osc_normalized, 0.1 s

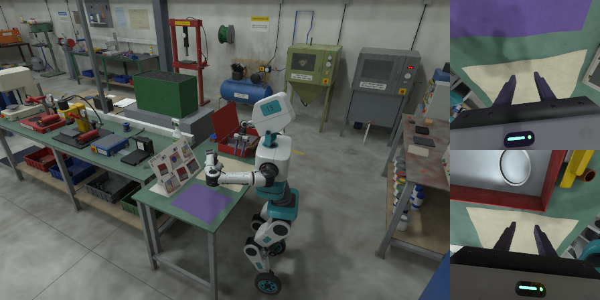R 362 -381 73, 8 36 -93, -97 24 1, 51. L 441 -36 61, -7 -34 -94, 98 -21 0, 50. Base. Camera -59 1495 1219, 24 -83 -50, -96 -27 0

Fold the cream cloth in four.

[0.011, 0.017, -0.012, -0.003, 0.006, 0.012, 0.21, 0.000, 0.000, 0.000, 0.000, 0.000, 0.000, 0.22, 0.000, 0.000, 0.000]
